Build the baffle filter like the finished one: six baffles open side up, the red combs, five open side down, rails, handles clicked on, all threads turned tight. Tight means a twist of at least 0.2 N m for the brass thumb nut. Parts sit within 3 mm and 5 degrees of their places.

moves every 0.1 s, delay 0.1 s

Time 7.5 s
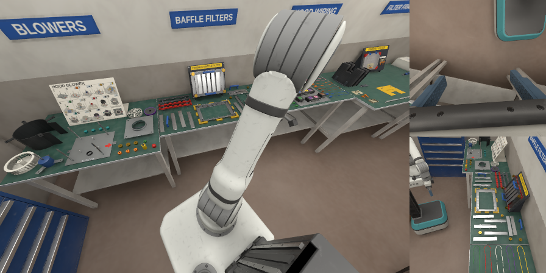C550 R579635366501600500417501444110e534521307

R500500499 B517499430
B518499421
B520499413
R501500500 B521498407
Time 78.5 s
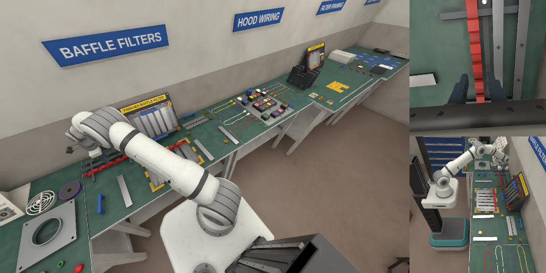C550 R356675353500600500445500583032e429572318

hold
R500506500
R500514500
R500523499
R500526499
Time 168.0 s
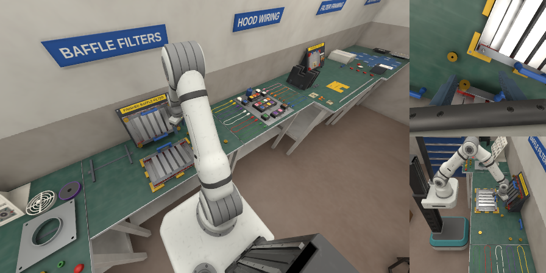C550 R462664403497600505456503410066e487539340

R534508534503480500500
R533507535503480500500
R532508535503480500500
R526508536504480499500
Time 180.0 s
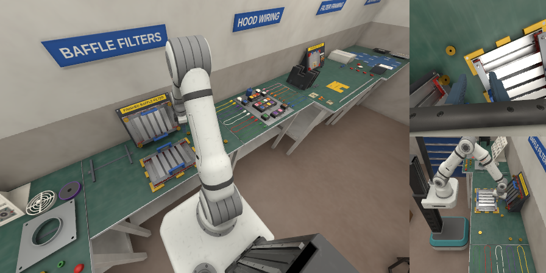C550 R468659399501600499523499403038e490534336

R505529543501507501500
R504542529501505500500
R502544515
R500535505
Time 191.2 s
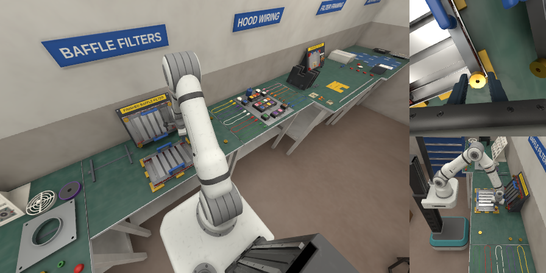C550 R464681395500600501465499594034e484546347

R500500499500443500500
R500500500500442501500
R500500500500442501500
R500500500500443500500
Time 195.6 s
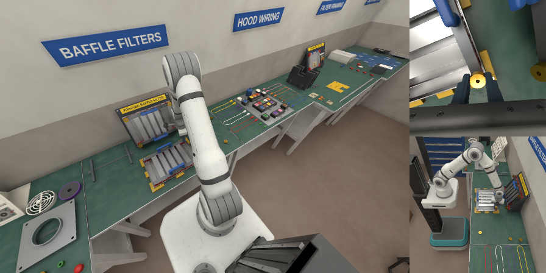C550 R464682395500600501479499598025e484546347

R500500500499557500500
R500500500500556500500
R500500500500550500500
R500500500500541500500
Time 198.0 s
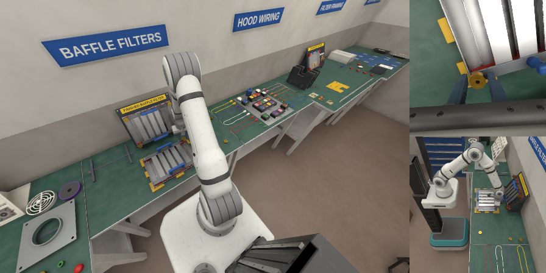C550 R464682395499600500411500455034e484546347

R500500500501442500500
R500500500500443500500
R500500500500443500500
R500500500500443500500
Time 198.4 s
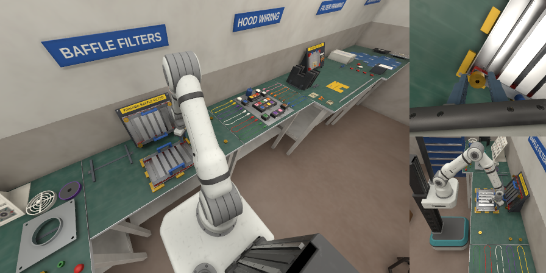C550 R464682395500600500473500404034e484546347

R500499500501442500500
R500499500501442500500
R500500500500443500500
R500500500500443500500
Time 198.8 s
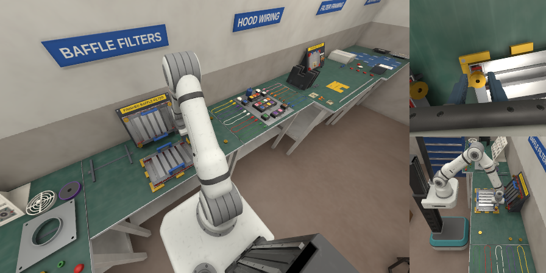C550 R464682395500600501554501416034e484546347

R500500500500443500500
R501500499500444500500
R500500500500450500500
R500500500500463501487
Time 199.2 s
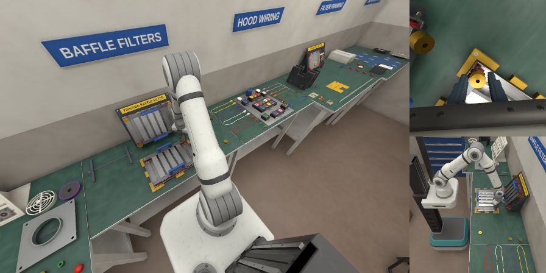C550 R464682395500600500598500482034e484546347

R500500500500499501500
R501499500500536500500
R500499500500554499500
R500499500500557500500
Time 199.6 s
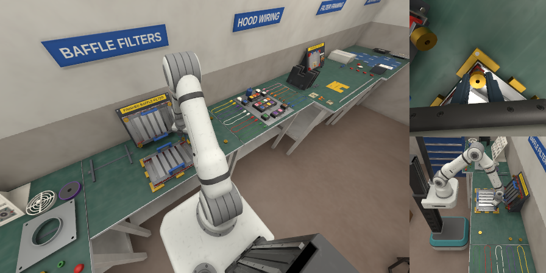C550 R464682395499600500595501469026e484546347

R500499500500557500500
R500499500500558500500
R500499500500558500500
R500499500499557500500
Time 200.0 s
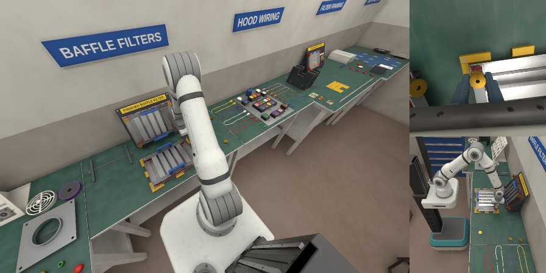C550 R464682395499600501541501409026e484546347

R500499500499557500500
R500499500499558500500
R500499500500558500500
R500499499500558500500
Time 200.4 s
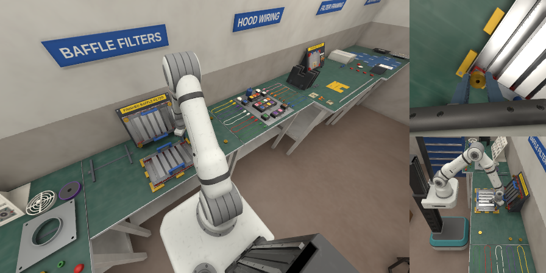C550 R464682395500600501459501409026e484546347

R500499499499557500500
R500499499499557500500
R500499499500558500500
R500499499500558500500
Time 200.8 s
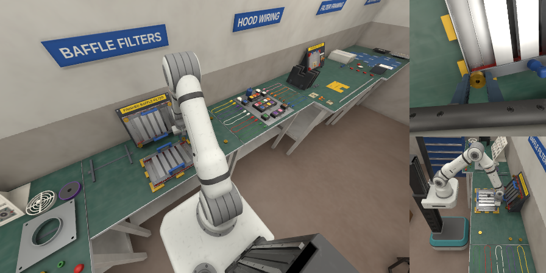C550 R464682395500600501405500469025e484546347

R500499499499557500500
R500499499499557500500
R500499499500558500500
R500499499500558500500
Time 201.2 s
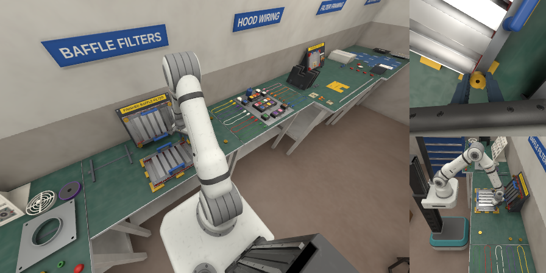C550 R464682395500600501413499550025e484546347

R500499499500557500500
R500499499500557500500
R500499499500558500500
R500499500500558500500
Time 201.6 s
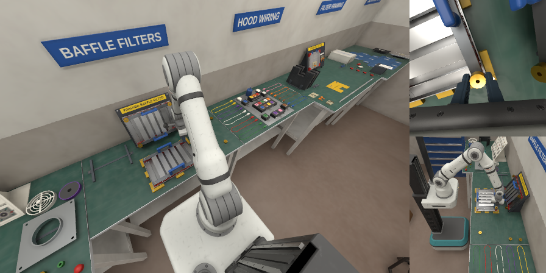C550 R464682395500600501479499598025e484546347

R500499500500557500500
R500499500500556500500
R500499500500550500500
R500499500500541501500
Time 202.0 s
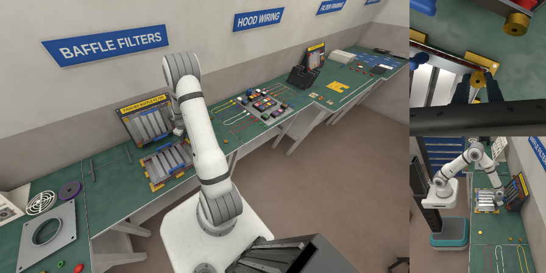C550 R464682395500600501557499582025e484546347

R500499500500524501500
hold
hold
hold
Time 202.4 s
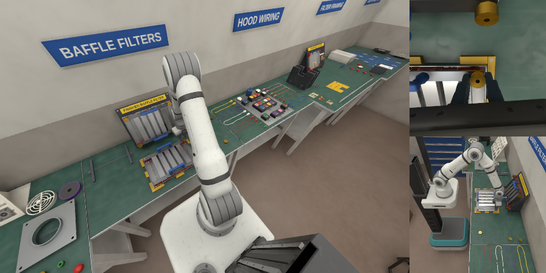C550 R464682395499600501578500562025e484546347

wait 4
R500498500500477500510
R500498500500454500508
R500499500500443500500
R500500499500443500500
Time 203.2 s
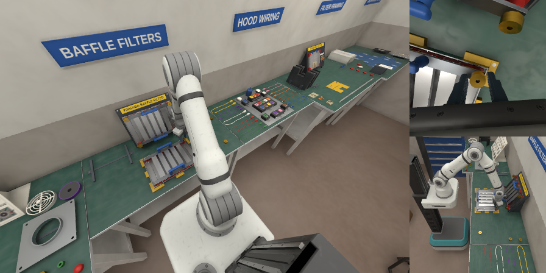C550 R464682395500600501546499589033e484546347

R500500500500443500500
R500500500500442500500
R500500500500442500500
R500500500500443500500
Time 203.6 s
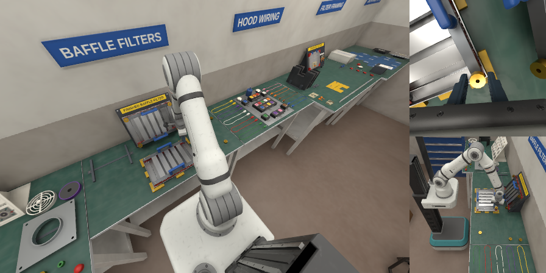C550 R464682395500600501464499593033e484546347

R500500500500443500500
R500500500500442500500
R500500499500442500500
R500499499500443501500
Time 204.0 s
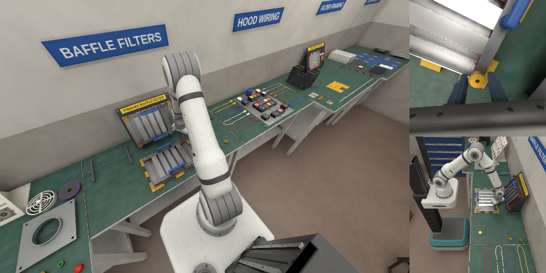C550 R464682395500600501407500536033e484546347

R500499500500443501500
R501500500501443500500
R500500500501442500500
R500500500500442500500
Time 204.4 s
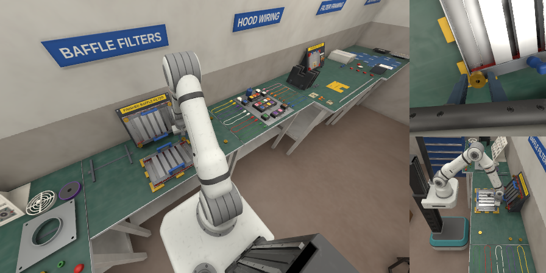C550 R464682395499600501411500455033e484546347

R500499500500443500500
R500500500500443500500
R500500500501442500500
R500500500501442500500
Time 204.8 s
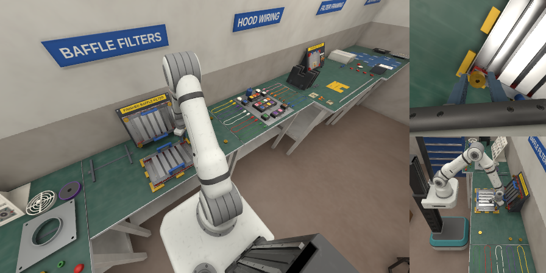C550 R464682395499600500474500403033e484546347

R500499500500443500500
R500499500500443500500
R500500500501443500500
R501500500501443500500
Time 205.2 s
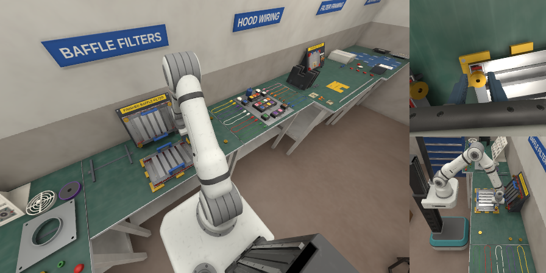C550 R464682395500600500554501416033e484546347

R500500500500442500500
R500500500500444500500
R500500500500451500500
R500499499500464500487
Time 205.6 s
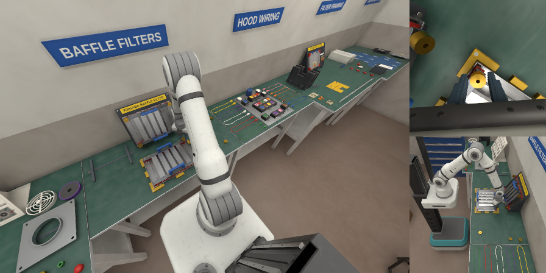C550 R464682395500600501598500482033e484546347

R500500500500500500500
R500500500500536500500
R500500500500554500500
R500500500500557500500
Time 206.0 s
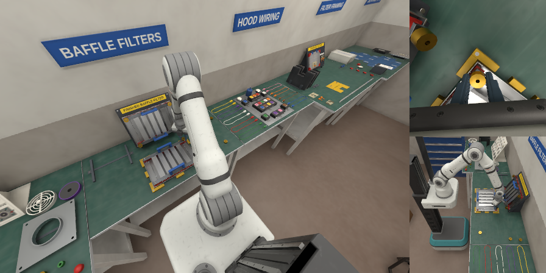C550 R464682395500600500598500478026e484546347

R500500500500557500500
R500500500500558500500
R500500500500558500500
R500500500500558500500
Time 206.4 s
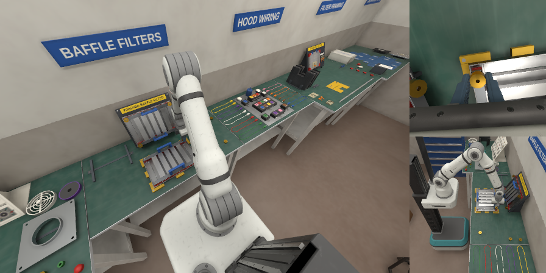C550 R464682395500600501540501408026e484546347

R500500500500557500500
R500500500500557500500
R500500500499558500500
R500500500499558500500
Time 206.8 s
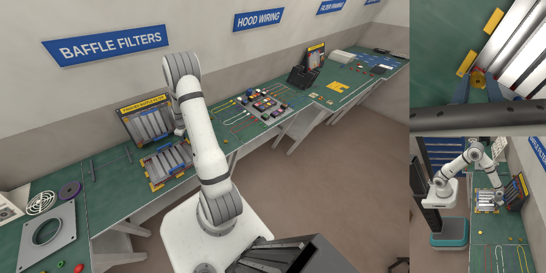C550 R464682395500600501459501409026e484546347

R500500500500557500500
R500500500500557500500
R500500500500558500500
R500500500500558500500
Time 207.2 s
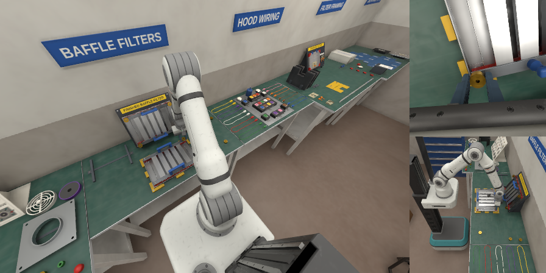C550 R464682395500600501405500470026e484546347

R500500500500557500500
R500500500500557500500
R500500500500558500500
R500500500500558500500
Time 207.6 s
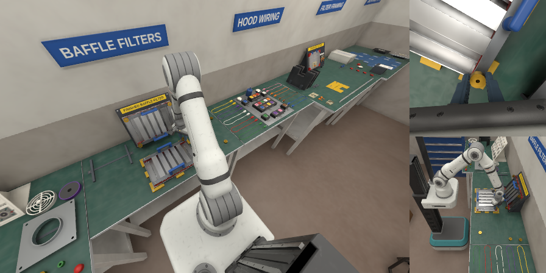C550 R464682395500600501414499550026e484546347

R500500500500557500500
R500500500500557500500
R500500500500558501500
R500500500500558501500
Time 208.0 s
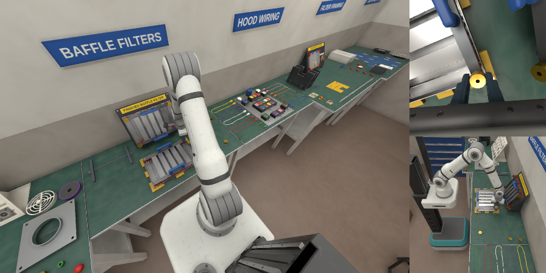C550 R464682395500600501480499598026e484546347

R500500500499557500500
R500500500499556500500
R500500500499550500500
R500500500500541500500
